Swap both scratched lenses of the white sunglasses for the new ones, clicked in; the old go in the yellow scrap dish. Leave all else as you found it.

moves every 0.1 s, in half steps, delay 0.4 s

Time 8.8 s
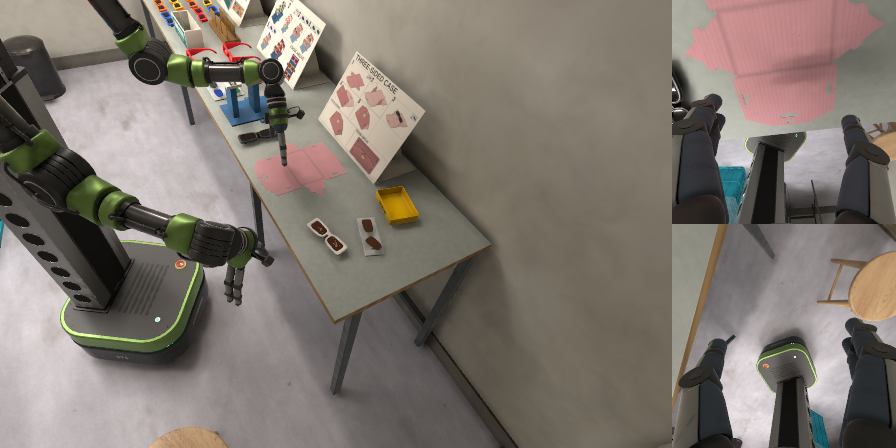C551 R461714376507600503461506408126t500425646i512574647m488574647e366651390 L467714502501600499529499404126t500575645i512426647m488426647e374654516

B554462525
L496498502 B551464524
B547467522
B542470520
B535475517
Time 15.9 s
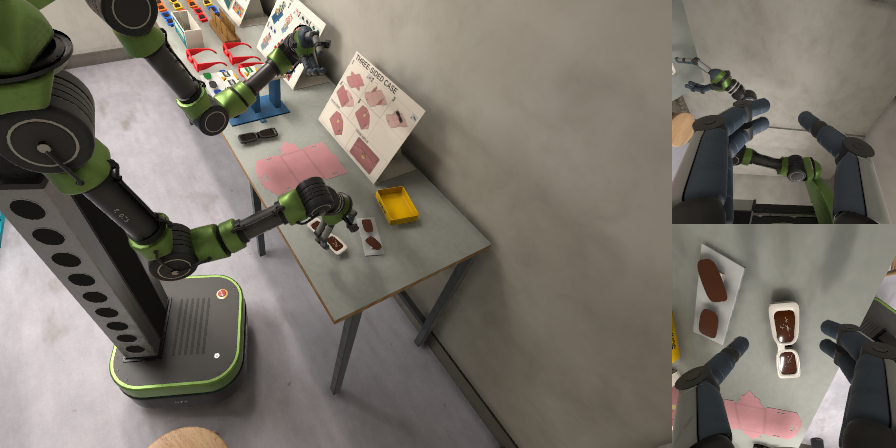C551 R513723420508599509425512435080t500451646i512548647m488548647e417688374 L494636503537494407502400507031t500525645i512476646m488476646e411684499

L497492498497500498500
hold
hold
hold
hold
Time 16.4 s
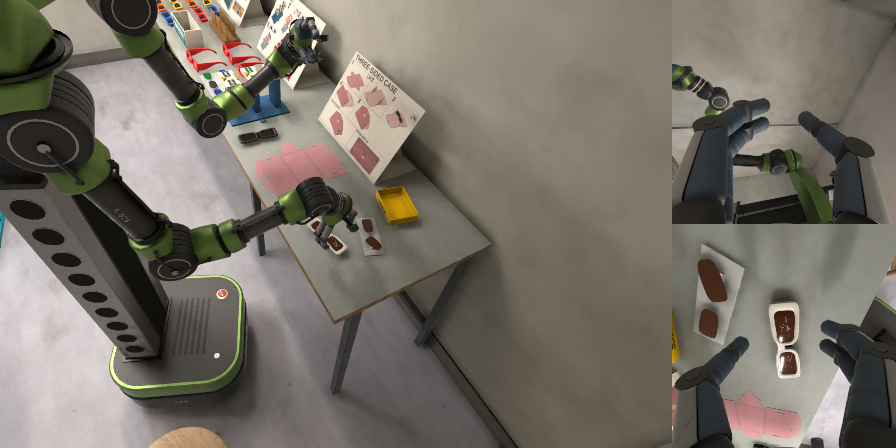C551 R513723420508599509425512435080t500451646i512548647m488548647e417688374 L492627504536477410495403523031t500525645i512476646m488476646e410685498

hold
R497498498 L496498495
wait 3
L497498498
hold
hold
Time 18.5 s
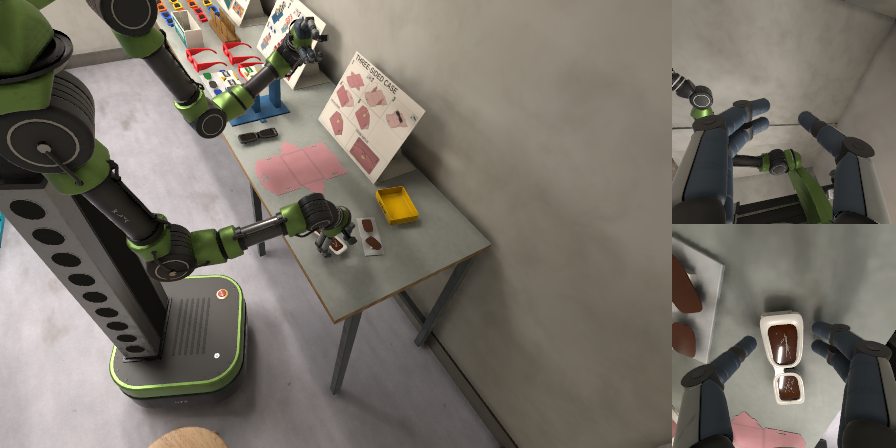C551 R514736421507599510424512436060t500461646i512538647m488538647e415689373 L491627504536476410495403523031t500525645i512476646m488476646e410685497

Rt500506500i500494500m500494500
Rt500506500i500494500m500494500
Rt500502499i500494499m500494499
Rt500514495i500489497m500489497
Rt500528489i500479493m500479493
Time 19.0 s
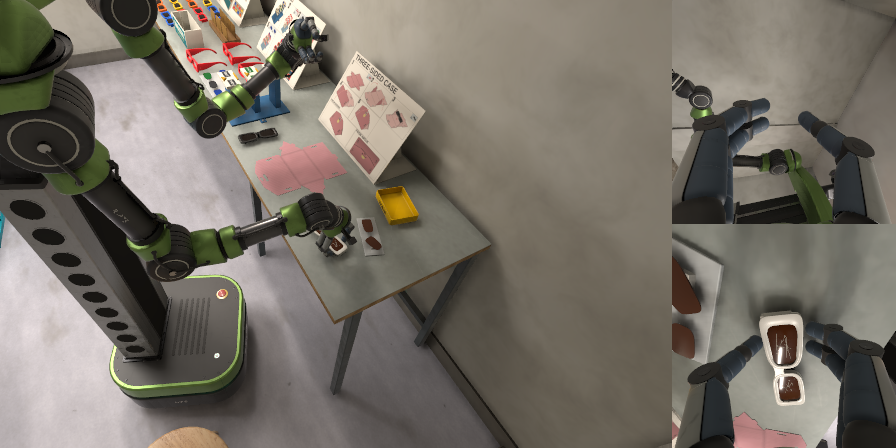C551 R514736421507599510424512436045t500468646i512531647m488531647e415689373 L491627504536476410495403523031t500525645i512476646m488476646e410685497

Rt500538481i500472489m500472489
R498496499t500536483
R498480499i500471489m500471489
R497458501503498499500t500534485i500470489m500470489
R498430511509496501500
R498410521516490501500
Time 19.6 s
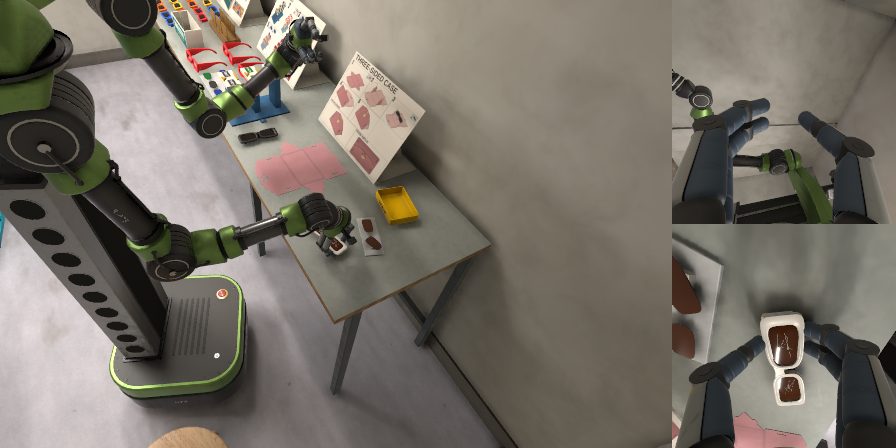C551 R514736421507599510424512436039t500472644i512528647m488528647e415689373 L491627504536476410495403523031t500525645i512476646m488476646e410685497

R499392538528484501500
R499382549535480501500
R498374558540476500500
R497372560542476501500
R497372560544474502500
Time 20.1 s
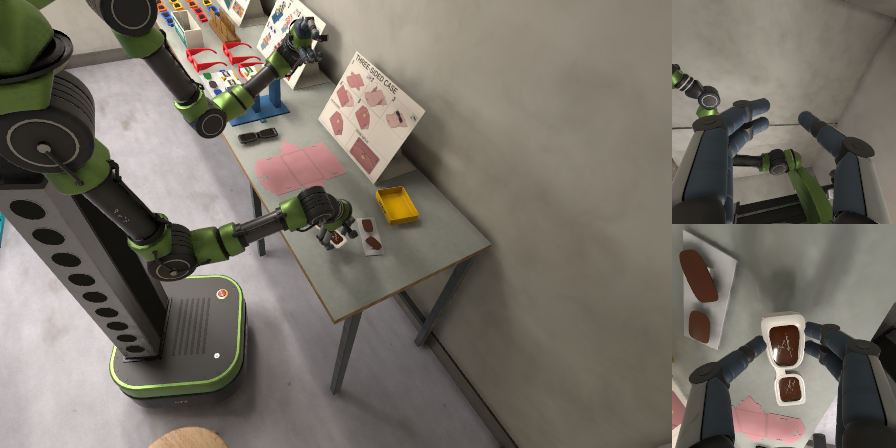C551 R514727423507599514425514435038t500473644i512528647m488528647e416688374 L491627504536476410495403523031t500525645i512476646m488476646e410685497

R497372560544474502500
R498372561545474501500
R498372561545476501500
R498372561544476502500
R497372560544476502500
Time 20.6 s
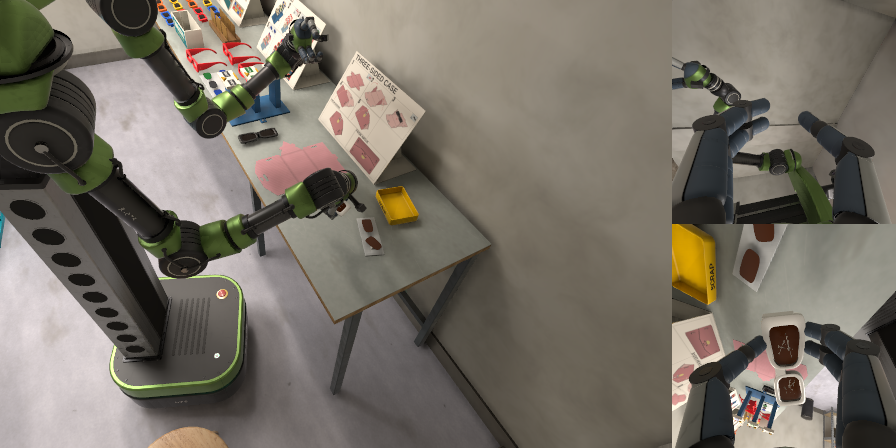C551 R513703435502592540435531430038t500473644i512528647m488528647e423687375 L491627504536476410495403523031t500525645i512476646m488476646e410685497

R497372563544474502500
R497374563545474501500
R497374563545474501500
R498374561545476501500 L499498494
R498374561544476502500 L505494477
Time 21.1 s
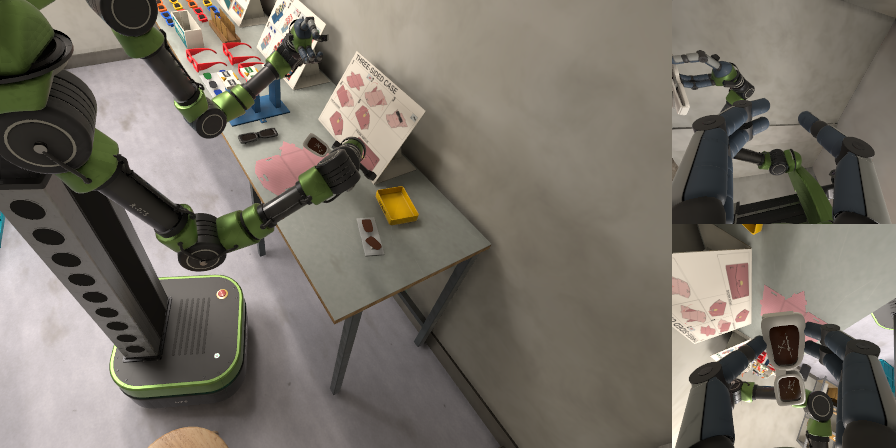C551 R513674449491574567448553433038t500473644i512528647m488528647e436681378 L491627504536476410495403523031t500525645i512476646m488476646e410685497

R497374563542476501500 L515488459
R497374563542476501500 L521484447
R498378561542476501500 L523484443
R498398551538480501500 L514490457
R498420539529484500500 L508494474
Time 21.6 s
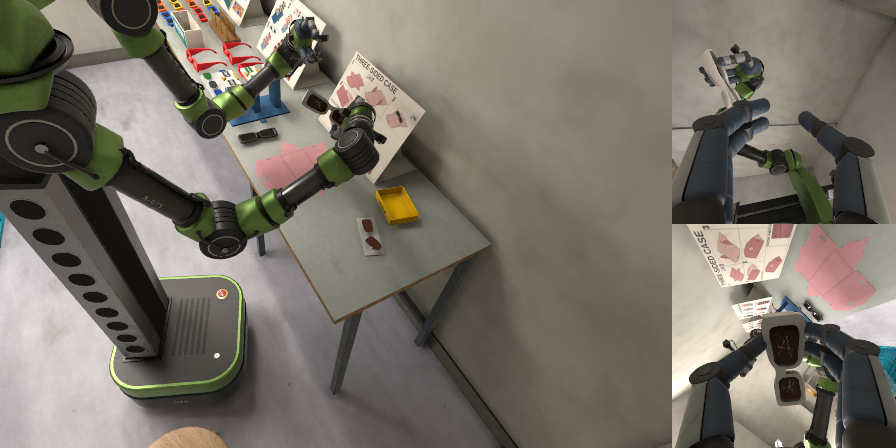C551 R512651462478553582457570443038t500473644i512528647m488528647e445675382 L492627503536476410495403523031t500525645i512476646m488476646e410685497

R497452522 L500496488500500500500
R498474511509496501500
Rt500533486i500469488m500469488
R497496498
hold
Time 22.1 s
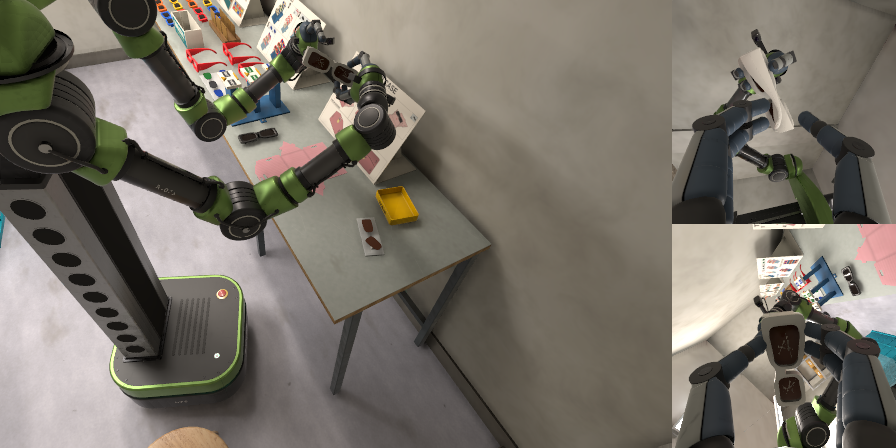C551 R512628474464530588465583457038t500473644i512528647m488528647e454667389 L496625494536476410495403523031t500525645i512476646m488476646e410686494

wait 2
Lt500499500i500489500m500501500
Li500475501
L497498498i500474501
Li500476500
Li500483499
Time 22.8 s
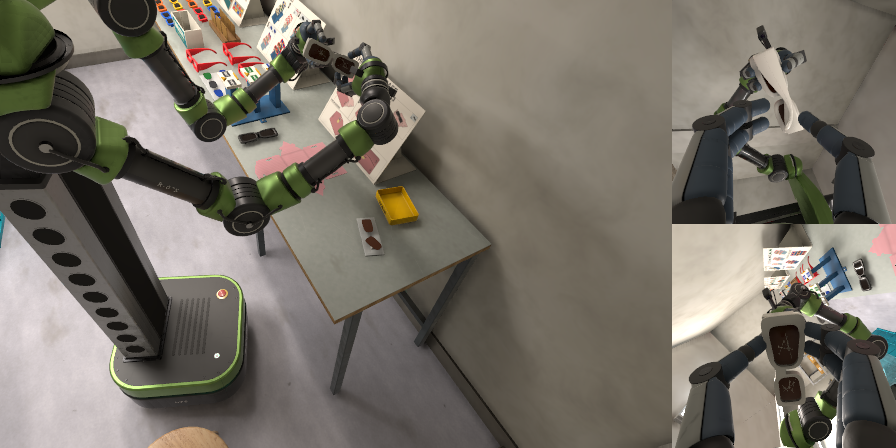C551 R512625475462526589465585460038t500473644i512528647m488528647e455665390 L496625494536476410495403523031t500525645i512476646m488476646e410686494

Li500487499
Li500490500
Li500491500
Li500492500
Li500493499
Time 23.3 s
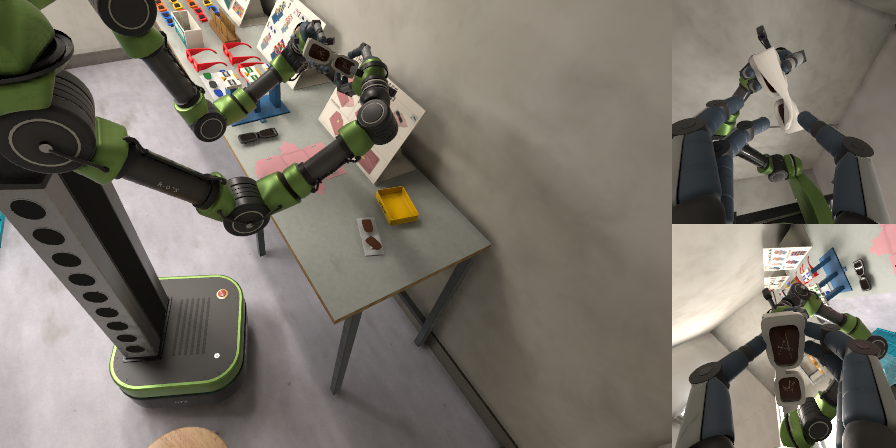C551 R512625475462526589465585460038t500473644i512528647m488528647e455665390 L496625494536476410495403523045t500524645i512446647m488477646e410686494

hold
hold
L507496486502502501500i500499500
L518492473503504502500
L534488455507506504500
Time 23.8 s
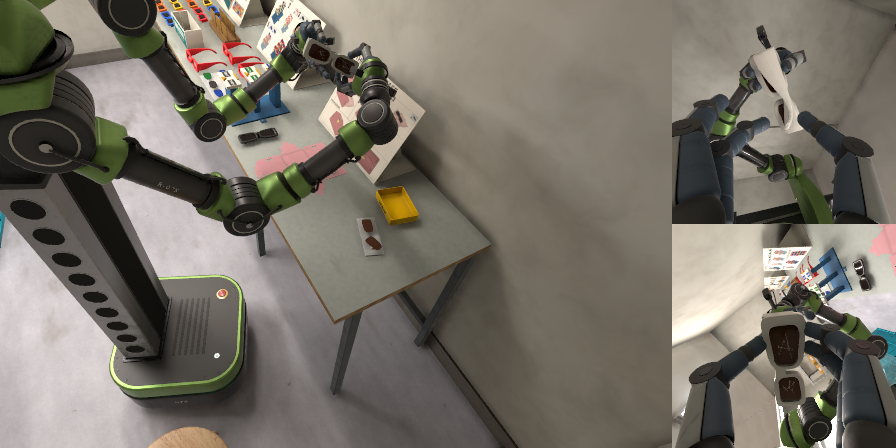C551 R512625475462526589465585460038t500473644i512528647m488528647e455665390 L496625494536476410495403523052t500524645i512432647m488477646e410686494

L543486445509506504500
L540486443
L530486450506504502500
L518490462
L508490469
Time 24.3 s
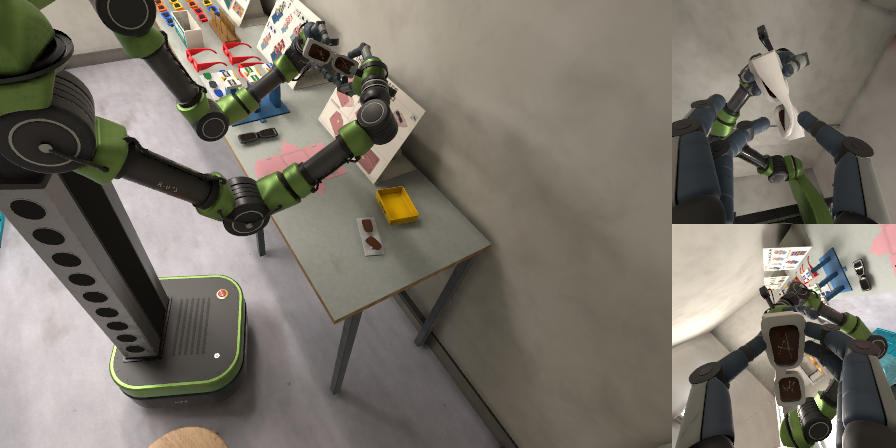C551 R512625475462527589465585460038t500473644i512528647m488528647e455665390 L499624490534479409497402522053t500524645i512429647m488477646e412685494

L503492481
hold
hold
L498498496
hold
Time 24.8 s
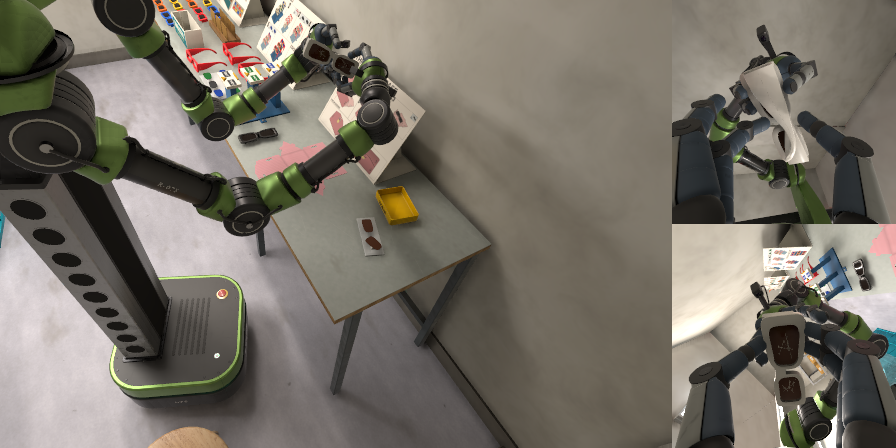C551 R512625475462526589465585460038t500473644i512528647m488528647e455665390 L505622482532482407498402518053t500524645i512429647m488477646e417683493

hold
Lt500498501m500502501
Rt500532487i500469487m500469487
hold
Lt500498501m500503500
Lt500498501m500503500
Lt500497500m500503499
Lt500496500m500503500
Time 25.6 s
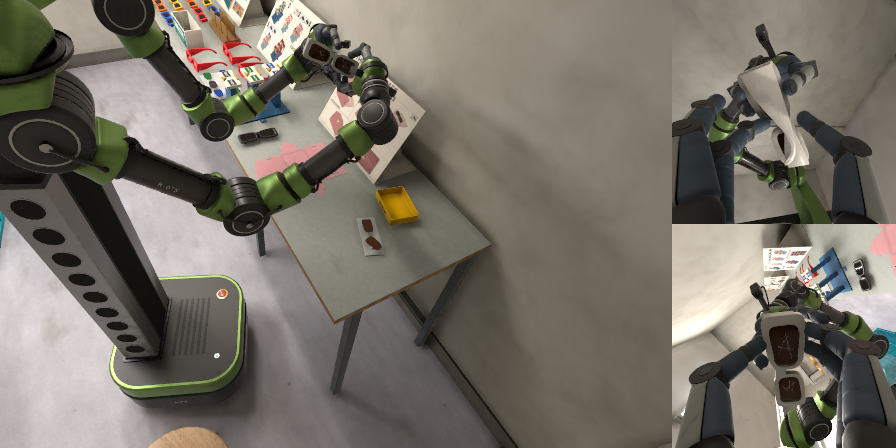C551 R512625475462526589465585460038t500473644i512528646m488528647e455665390 L505621481533482407499402518052t500523646i512429647m488478647e417684493

Lt500496499m500503499
Lt500496500m500503500
Lt500496499m500503499
Lt500496500m500503500
Lt500496499m500503500
Lt500496499m500503500
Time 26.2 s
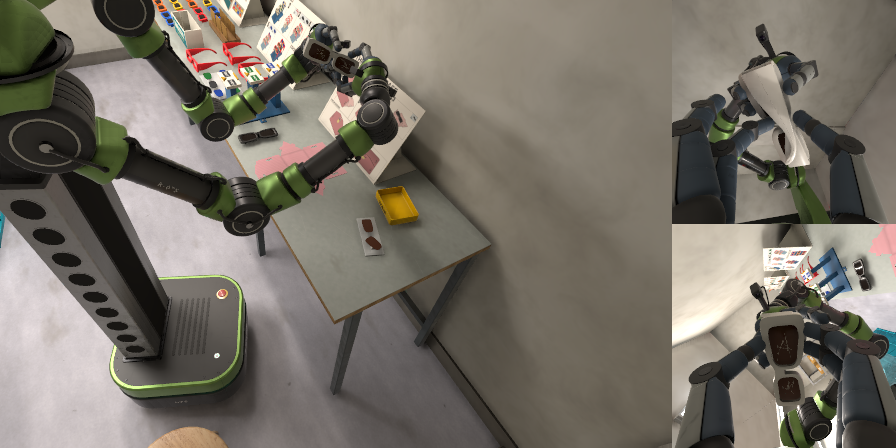C551 R512625475462526589465585460038t500472645i512527646m488527646e455665390 L505621481533482407499402518045t500518646i512429647m488483647e417684493

Lt500495499m500504499
L497502505
L494506520499498497500
L494512534499498494500
L499520549497498493500
L505524551496502492500t500497499
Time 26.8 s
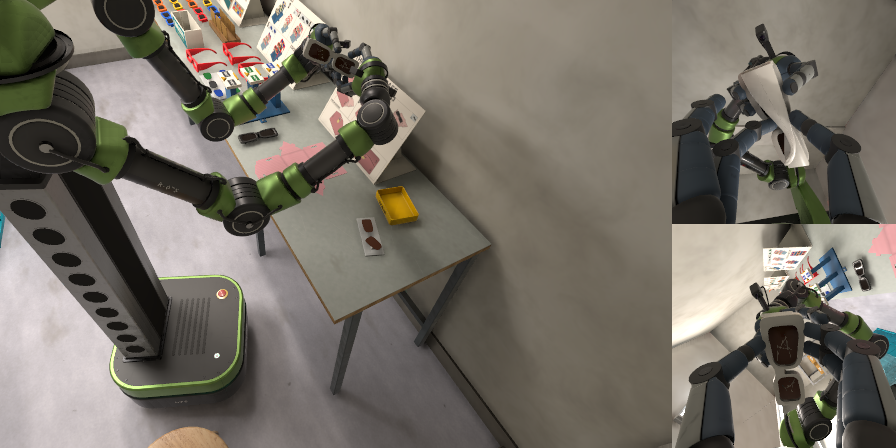C551 R512625475462527589465585460038t500472645i512527646m488527646e455665390 L505621481533482407499402518039t500514646i512429647m488486647e417684493

L512524544494510491500
L517520533490516489500
L520518525490520489500
L522518521488522490500
L524518518489522491500
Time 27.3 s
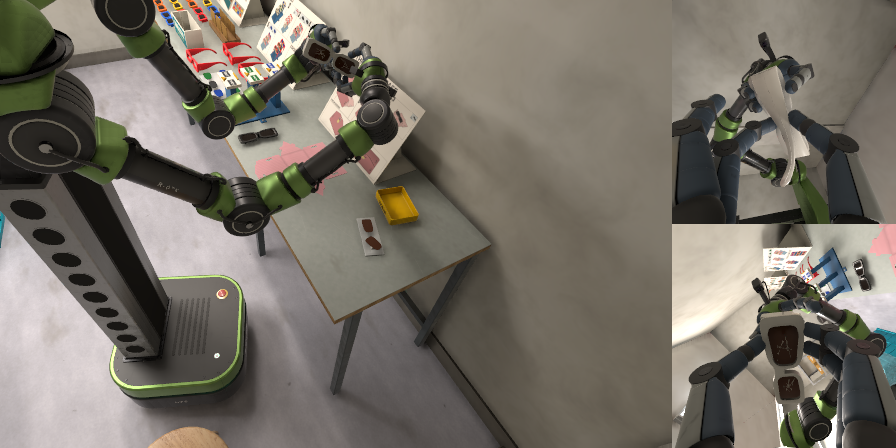C551 R512625475462527589465585460038t500472645i512527646m488527646e455665390 L505624488533480408495402520037t500512646i512429647m488487647e417683495

L526518515489518491500
L528518511491514492500
L525514509
hold
hold
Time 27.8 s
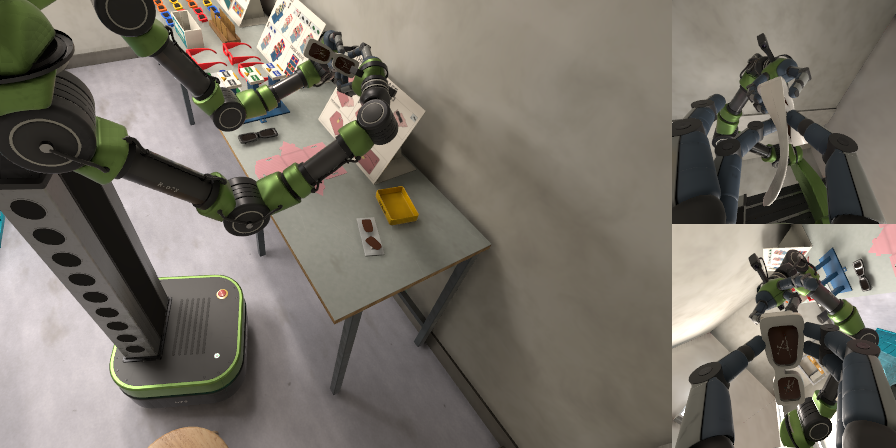C551 R512625475462526589465585460038t500472645i512527646m488527646e455665390 L509628494519471406492404528034t500510645i512429647m488489646e426678499

Lm500501500
hold
hold
Lt500502499m500498499
hold
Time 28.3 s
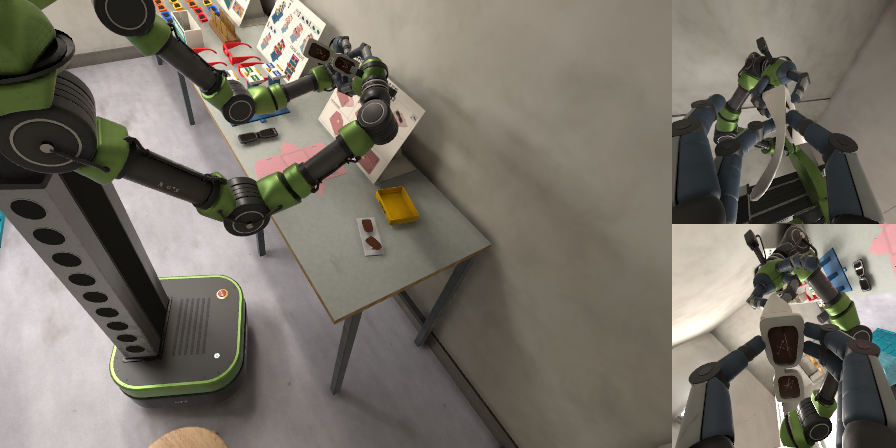C551 R512625475462527589465585460038t500472645i512527646m488527646e455665390 L513631496512466407490406533034t500510645i512429647m488489646e432673502

hold
Lt500502499m500498499
Lt500503500
Lt500504500m500498499
Lt500504501m500497500
Lt500504501m500496501
Lt500504501m500495502
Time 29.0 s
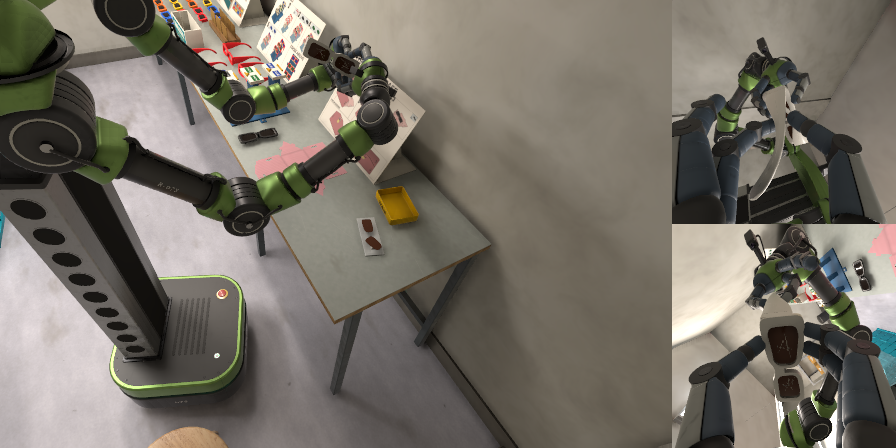C551 R512625475462527589465585460038t500472645i512527646m488527646e455665390 L513631496512467406490406532037t500513644i512429647m488487645e432673502

Lt500504500m500495501
Lt500504500m500495501
Lt500504500
Lt500504500m500496501
hold
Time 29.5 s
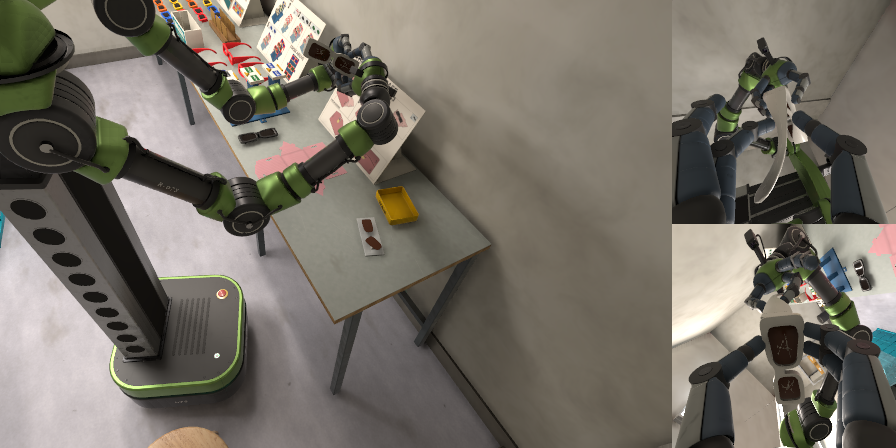C551 R512625475462526589465585460038t500472645i512527646m488527646e455665390 L513631496512467406490406532045t500518645i512429647m488483645e432673502

L488498497503500499500
L473498497506496502500
L448494495512492503500
L423490490518488505500
L411478475522486507500
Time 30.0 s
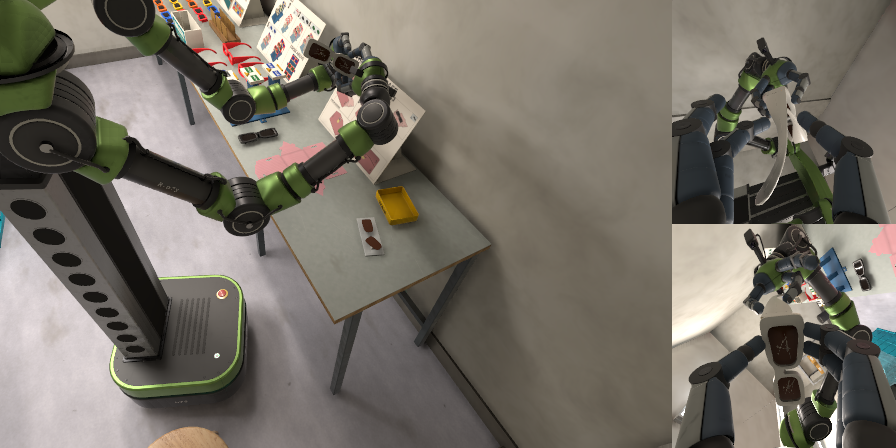C551 R512625475462526589465585460038t500472645i512527646m488527646e455665390 L513631496512467406490406532053t500524645i512429647m488477646e432673502

L413466457524484506500
L443454441523486505500
L486446434520486506500
L520448437516490505500
L532456447512492503500
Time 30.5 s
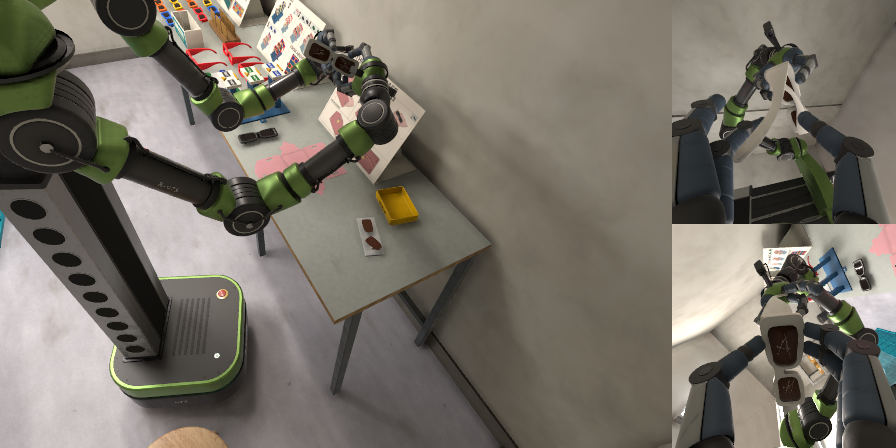C551 R512625475462526589465585460038t500472645i512527646m488527646e455665390 L502630494519477405491403522054t500524645i512429647m488477646e423679500

L529470457
L519480464
L509488472
hold
hold
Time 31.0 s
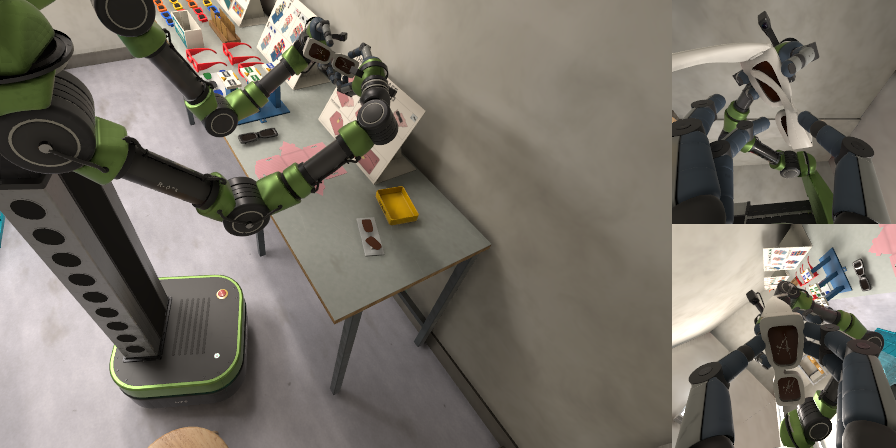C551 R512625475462526589465585460038t500472645i512527646m488527646e456665390 L501621483527490404494401508054t500524645i512429647m488477646e419682496

hold
hold
Lt500498501m500499500
L498498496m500502501
hold
Lt500498501
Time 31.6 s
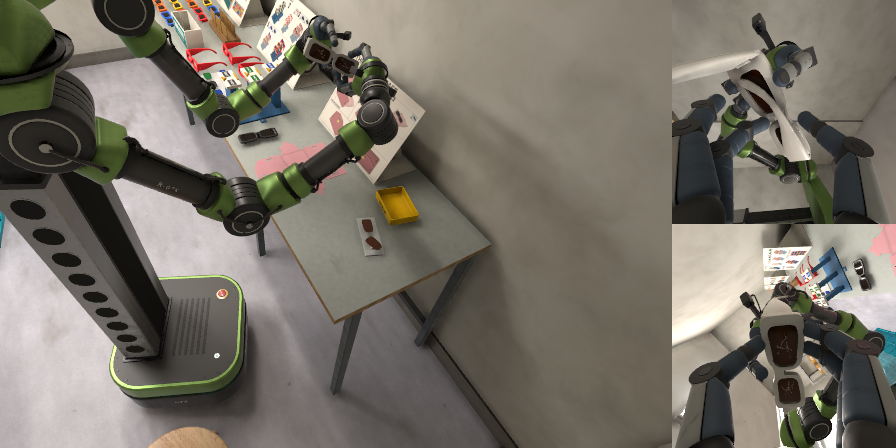C551 R512625475462526589465585460038t500472645i512527646m488527646e455665390 L503619479528491404494400508054t500524645i512429647m488477646e421681495

Lt500498501
Lt500497501
Lt500496500
Lt500495499
Lt500495499
Lt500495499
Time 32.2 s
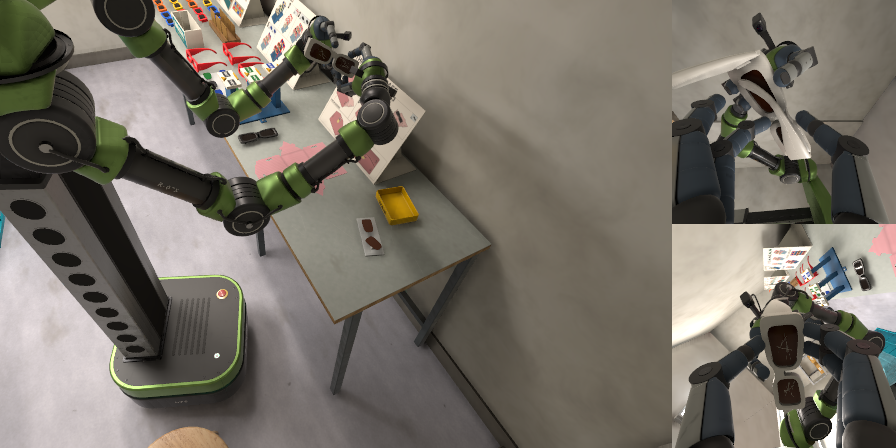C551 R512625475462526589465585460038t500472645i512527646m488527646e456665390 L503619479528491404494400508051t500521647i512429647m488478647e421681495

Lt500496499
Lt500496499
Lt500496499
hold
hold
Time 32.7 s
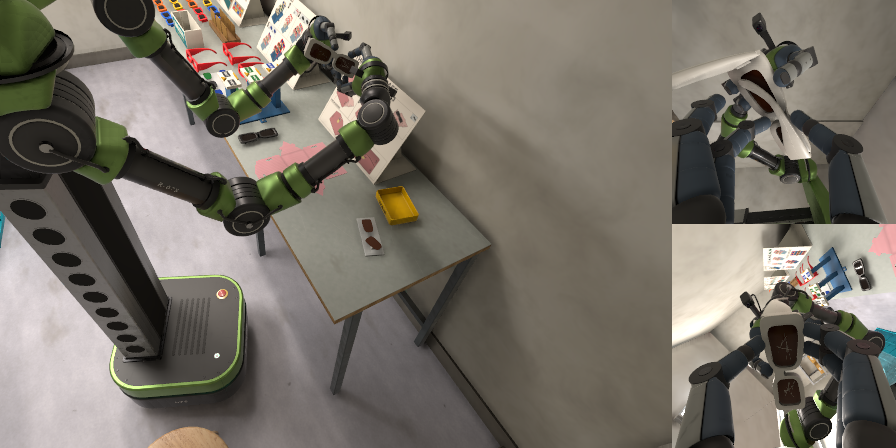C551 R512625475462526589465585460038t500472645i512527646m488527646e456665390 L503619479528491404494400508044t500515646i512429647m488478647e421681495

Lt500498500
hold
hold
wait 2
L494500506498500503500
L486504522497502508500
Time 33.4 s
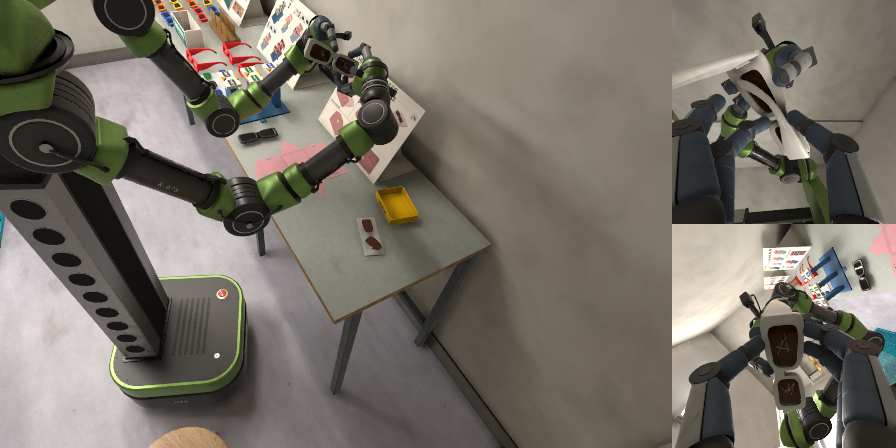C551 R512625475462526589465585460038t500472645i512527646m488527646e456665390 L503619479528491404494400508041t500512646i512429647m488478647e421681495

L472506539494502513500
L456506552489502517500
L444502552488496518500
L443498544491488518500
L444492530496480517500
L447488518500476514500t500498500
L449486512501472513500
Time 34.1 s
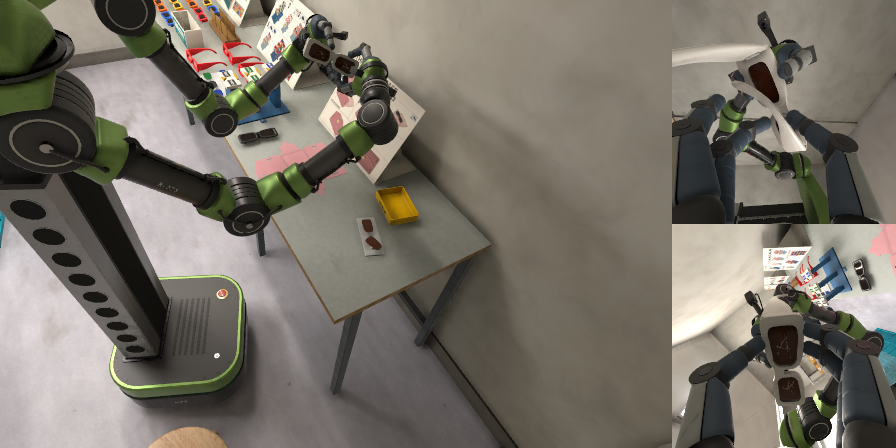C551 R512625475462527589465585460038t500472645i512527646m488527646e455665390 L499620486528489405501401512040t500511646i512429647m488479647e416683496

L450484508501472513500
L450482503499474509500t500498499
L449480498496478507500
L458482494495484504500t500498499
L472488496t500498500
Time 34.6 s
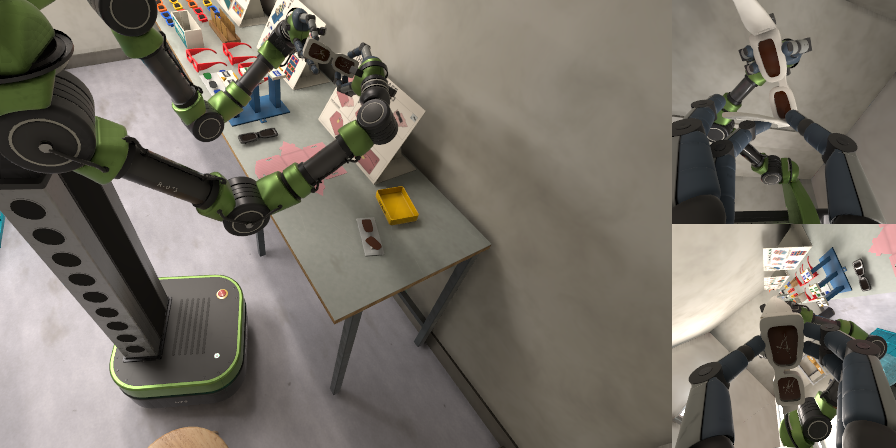C551 R512625475462527589465585460038t500472645i512527646m488527646e455665390 L490619491541490409510402515039t500510646i512429647m488479647e407686494

L486494496
hold
hold
hold
Lt500514500i500531502m500493499
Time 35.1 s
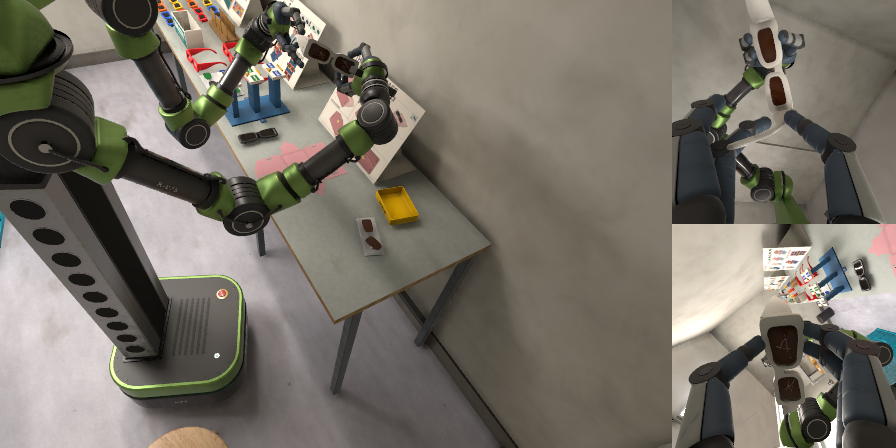C551 R512625475462527589465585460038t500472645i512527646m488527646e456665390 L481616492554491416512402518037t500508645i512429647m488479647e398689488

Lt500527499i500543500
Lt500528498
Lt500513499
R498500496 L498498496501498498500t500501500
R502506487504502505500 L500500486503496495500t500495501
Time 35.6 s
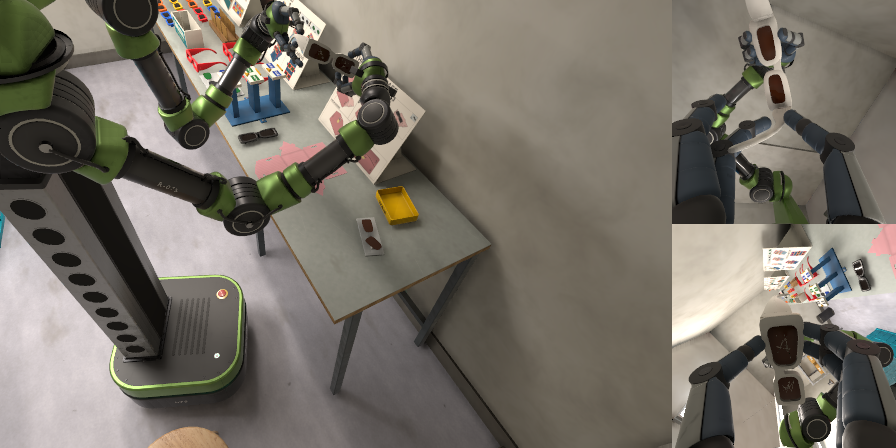C551 R512625475462527589465585460038t500472645i512527646m488527646e456665390 L481616492554491416512403519037t500510646i512434648m488478647e398689488

R505514474506504509500 L501500472507492490500
R511524457511508517500 L506502454512486482500
R518532443515512522500 L510504437518482473500
R521538435517514525500 L516506429521480468500
R521542432517514528500 L520510425522480467500
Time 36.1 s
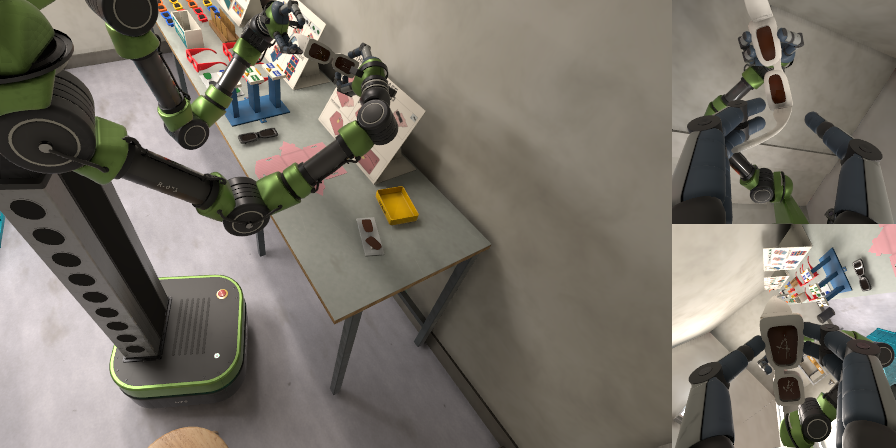C551 R512625475462526589465585460038t500472645i512527646m488527646e455666390 L481616492555491417511402518042t500531645i512472647m488472646e397689488

R521542432517514528500 L526512424520482465500
R521542432517514528500 L529516423520482465500
R522542433517514528500 L533518424521486464500
R522542433517514528500 L538520424521486464500
R519542434517512528500 L540522424522488462500
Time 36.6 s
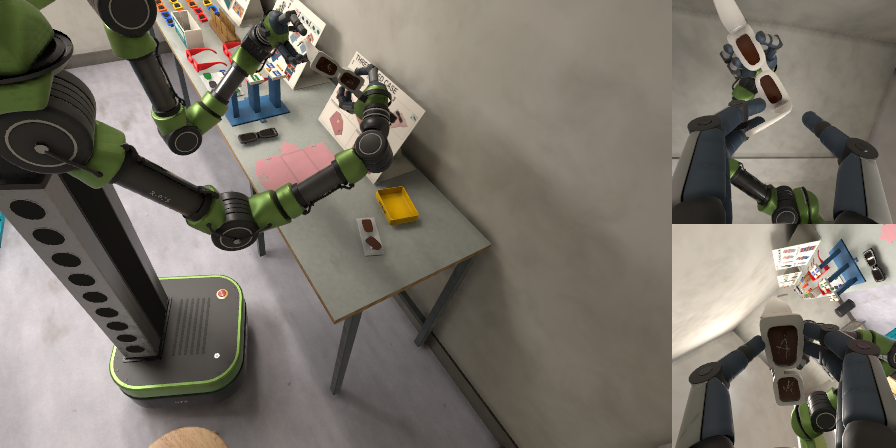C551 R516633464467511594448581472038t500472645i512527646m488527646e448674382 L485617479563490423491401506040t500529646i512472647m488472646e392691481

R518542436517512528500 L542522425521490461500
R518540436517514528500 L542524425521492461500
R517538437517514528500 L540524428519494460500
R513532447515512524500 L533522438517496466500
R510526459511508519500 L525518452513498473500
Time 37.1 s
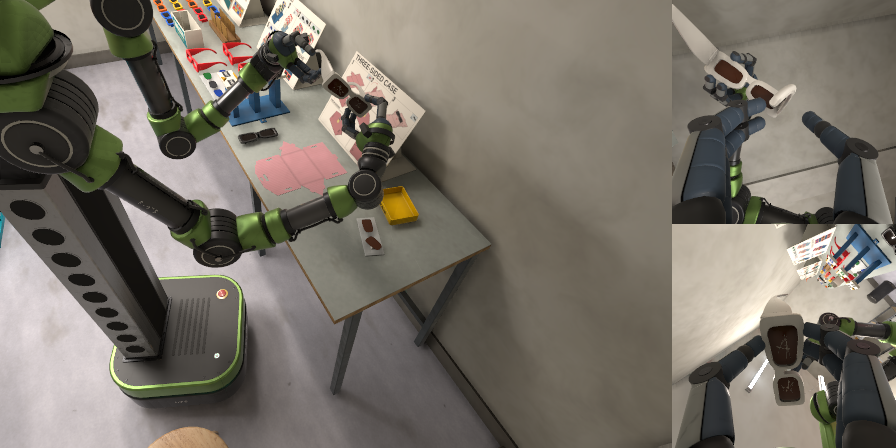C551 R521641450476493597431571487038t500472645i512527646m488527646e440679375 L493621464568484428466406489040t500529646i512472647m488472646e392691479

R506516476507506512500 L514510468
L505504484504500491500
R498500496 L501500496502500497500
hold
hold
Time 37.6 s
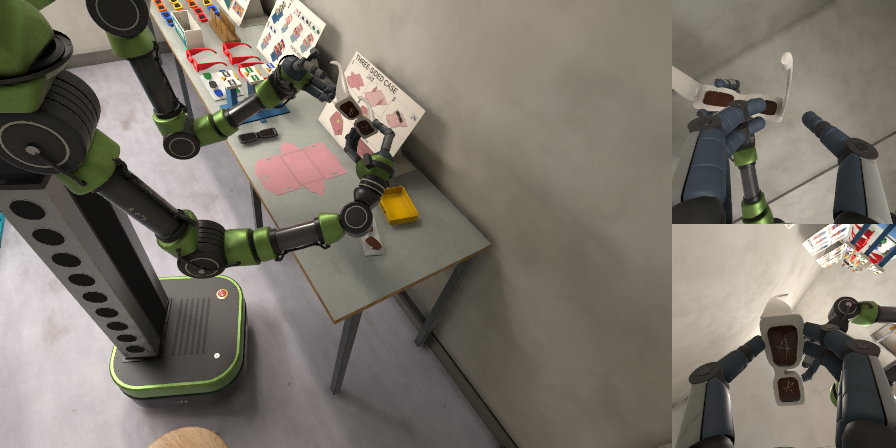C551 R525647440485481597419559500038t500472645i512527646m488527646e435682372 L500625452566477428447418478040t500529646i512472647m488472646e397690478

R498498499
hold
hold
L497500501
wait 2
L505496492
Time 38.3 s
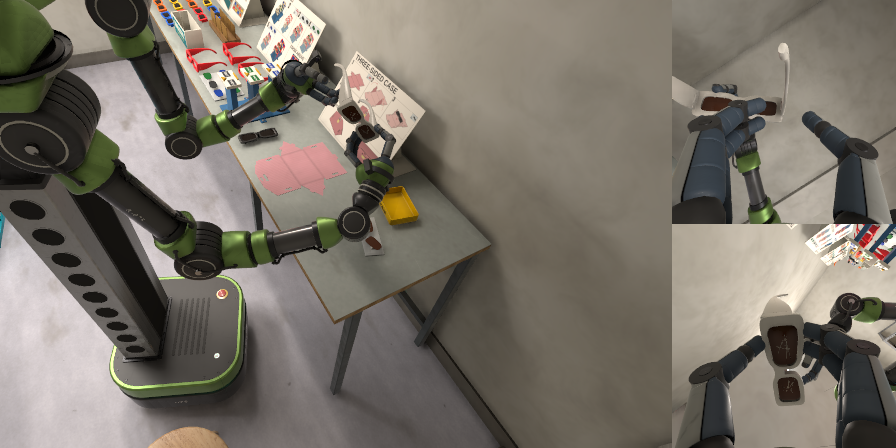C551 R526648438487479597418557501038t500472645i512527646m488527646e434683372 L501626450565476428444421476040t500529646i512472647m488472646e398690478

L515492481
L525488469
L530486462
L530488462
L525488466498500499500
L515492477
hold
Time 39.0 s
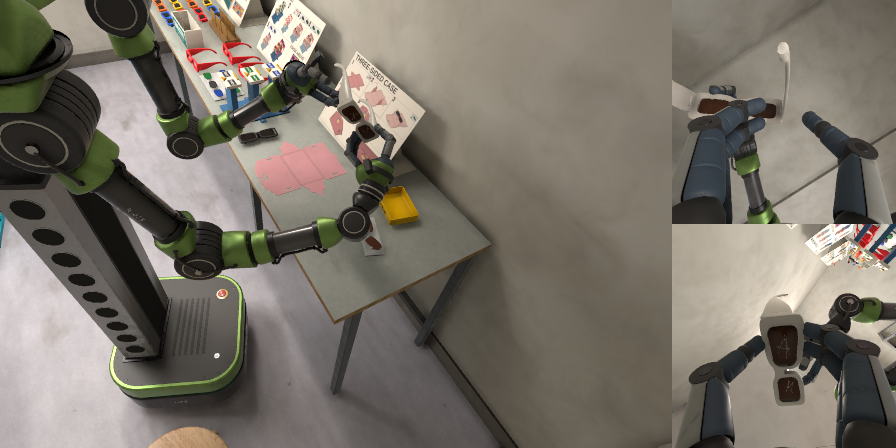C551 R526648439487479597418557501038t500472645i512527646m488527646e434683372 L503625448565476428444421476040t500529646i512472647m488472646e400690478

hold
hold
L497498501
hold
Lt500495500i500505500m500505500
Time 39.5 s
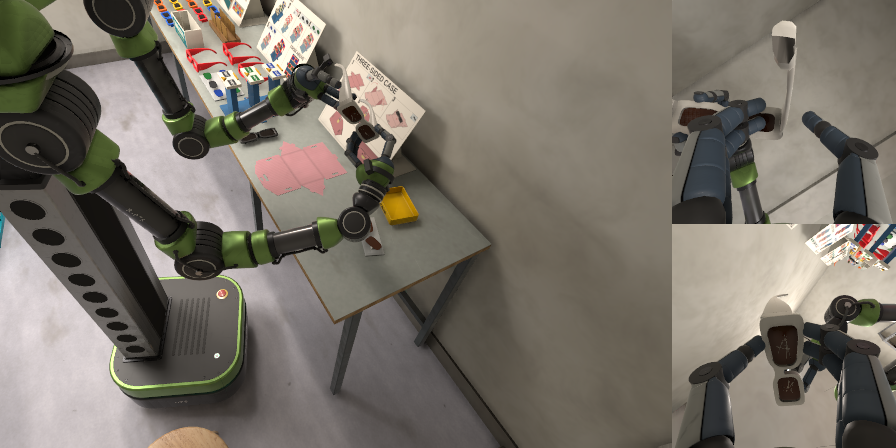C551 R526648438487479597418557501038t500472645i512527646m488527646e434683372 L508624442565475428444421477040t500529646i512472647m488472646e404689478

hold
Lt500495500i500505500
Lt500495500i500505500m500505500
Lt500495500i500505500m500505500
Lt500495500i500505500
Lt500495500i500505500m500505500
Lt500495500i500505500m500505500
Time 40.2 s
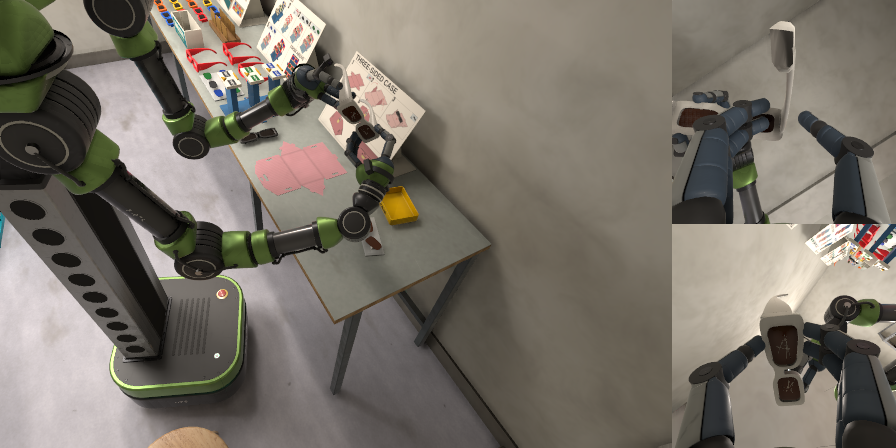C551 R526648438487479597418557501038t500472645i512527646m488527646e434683372 L508623442565475428444421477030t500524646i512477647m488476646e404689478

Lt500495500i500505500m500505500
Lt500495500i500505500m500505500
Lt500495500i500505500m500505500
Lt500495500i500505500m500505500
Lt500495500i500505500m500505500
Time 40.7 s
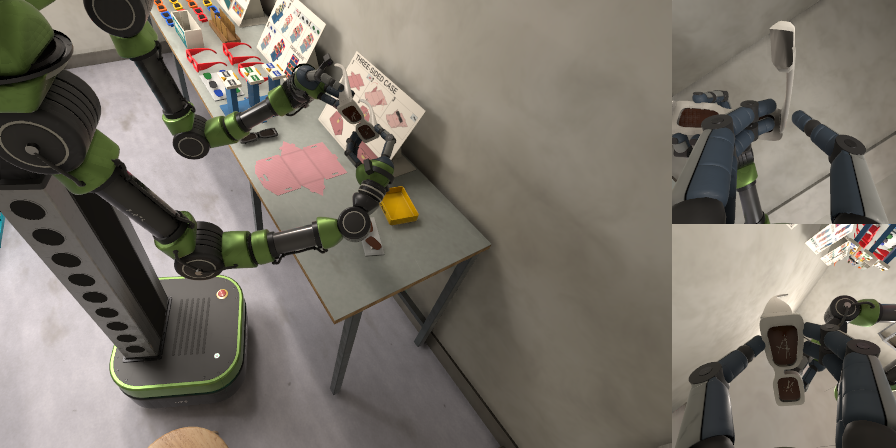C551 R526648438487479597418557501038t500472645i512527646m488527646e434683372 L508623442565475428444421477016t500517646i512484647m488483647e404689478

Lt500495500i500505500m500505500
Lt500499500i500506500m500505500
Lt500494497i500505498m500505498
Lt500480489i500515492m500514493
Lt500469480i500523486m500523487
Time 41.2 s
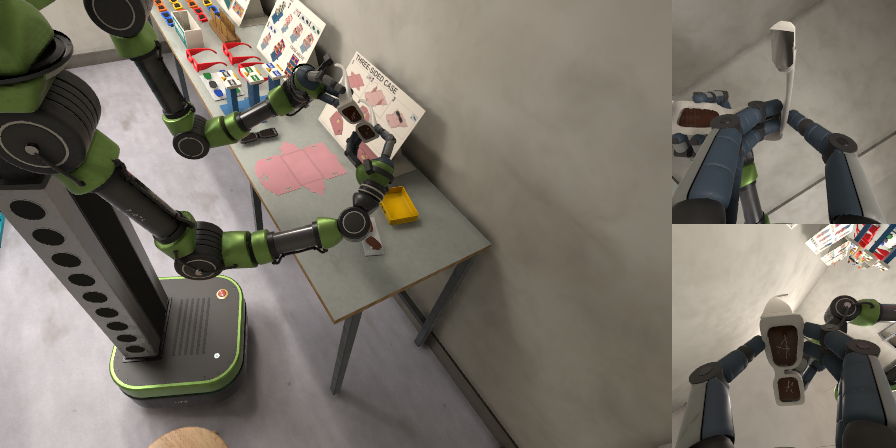C551 R526648438487479597418557501038t500472645i512527646m488527646e434683372 L508623442565475428444421477003t500510646i512490647m488490647e404689478

Lt500467477i500526484m500526485
hold
hold
Li500527485
Lt500469479
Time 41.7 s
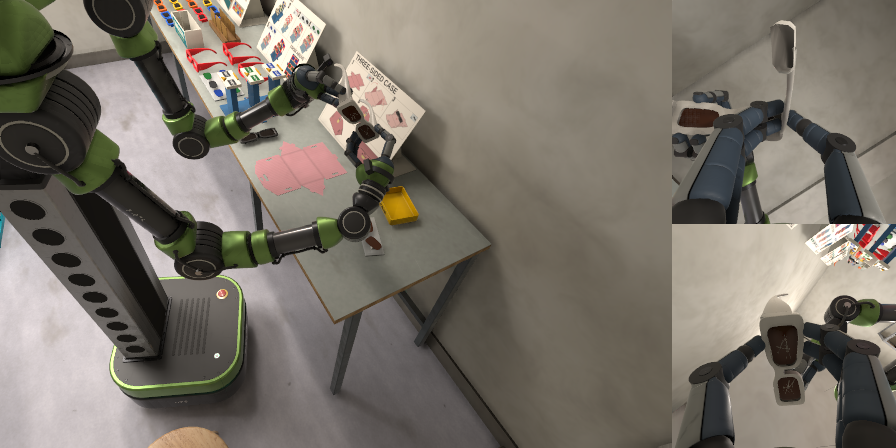C551 R526648438487479597418557501038t500472645i512527646m488527646e434683372 L508623442565475428444421477000t500508645i512492646m488492646e404689478

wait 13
Rt500518495i500485495m500484495
Rt500501500i500499500m500499500
Rt500499500i500501500m500501500
Rt500498500i500502500m500503500
Rt500497500i500503500m500503500
Rt500493500i500508500m500508500
Rt500482499i500517500m500516500
Rt500483500i500517500m500516500
Rt500489500i500512500m500512500
hold
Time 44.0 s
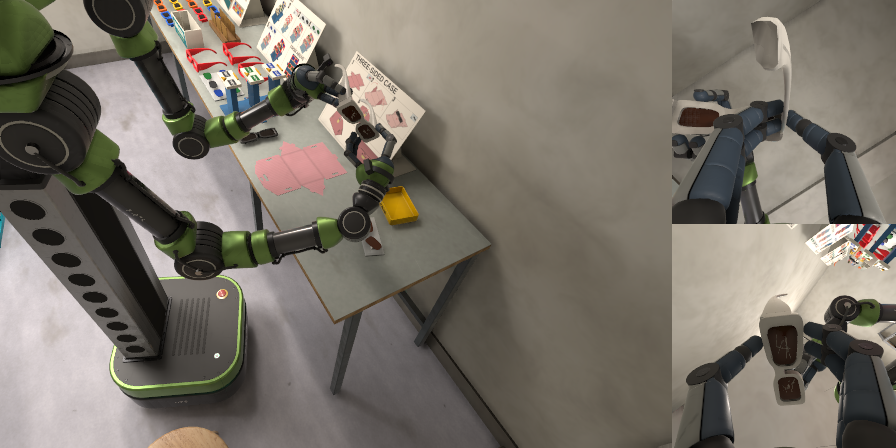C551 R526648438487479597418557502046t500468645i512530646m488530646e434683372 L508623442565475428444421477000t500507644i512492646m488492646e404689478

hold
hold
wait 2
R499500490
R501504472
R505510446 Lt500470480i500527483m500526484
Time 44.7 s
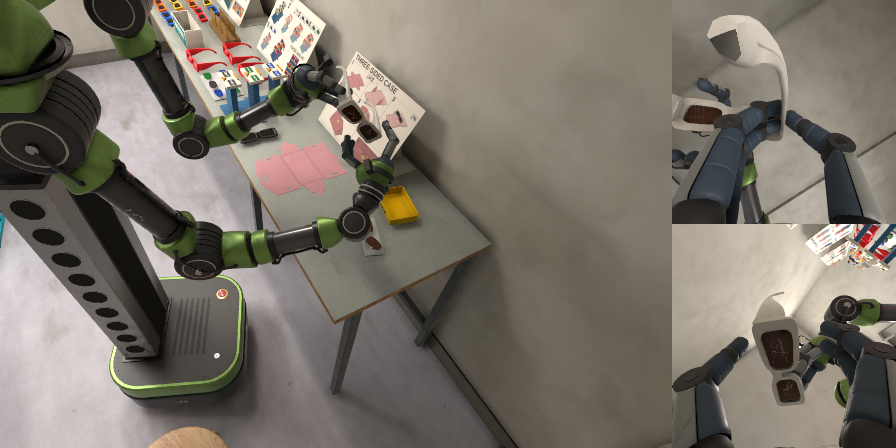C551 R526648438487479597418557501079t500451645i512547646m488547646e434683372 L508623442565475428444421477000t500507644i512492646m488492646e404689478

R508518415
R509520403 L497508501504500501500
R509518410 L498522503511500502500
R504512436 L499548509519498503500
L500574514531498504500
L500596519540498505500
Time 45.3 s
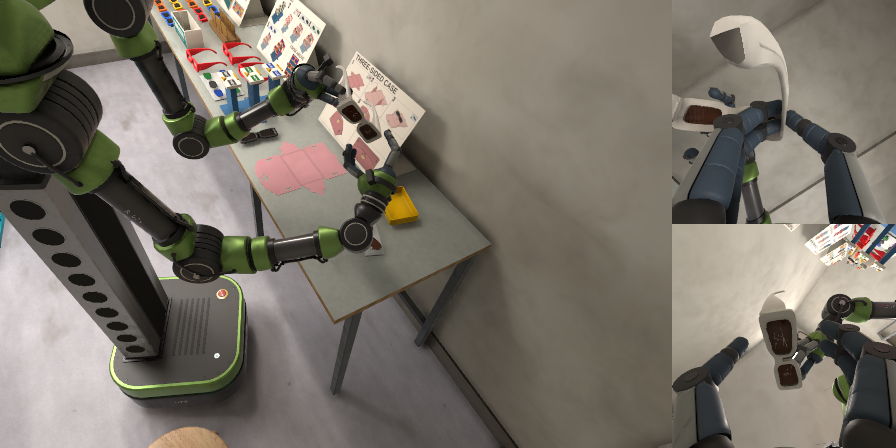C551 R527650429487479597418557502079t500451645i512547646m488547646e434683369 L508623442565475428444421477000t500507644i512492646m488492646e404689478

L500608519544498505500
L500616519548498507500
R498498499 L500616519548496507500
L500616519548496507500
L500616519548498507500
